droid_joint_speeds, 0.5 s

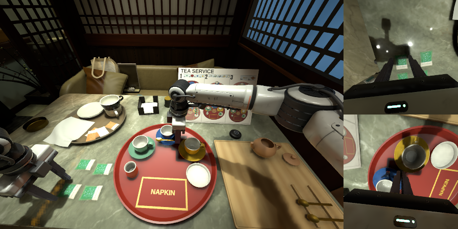R joints 89 12 -98 75 -89 81 -24, 513 -36 47, 0 0 -100, -100 7 0, 6. L joints 100 89 -114 125 -98 78 -58, 324 392 34, 1 0 -100, 100 -7 1, 55. Torso joints 288. Base. Camera 154 -2 515, 75 -1 -66, -2 -100 0

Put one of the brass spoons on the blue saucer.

[-0.04, -0.01, -0.02, -0.02, -0.03, -0.04, -0.01, 0.87, 0.00, 0.00, 0.00, 0.00, 0.00, 0.00, 0.00, 0.57, 0.000, 0.000, 0.000, 0.000]
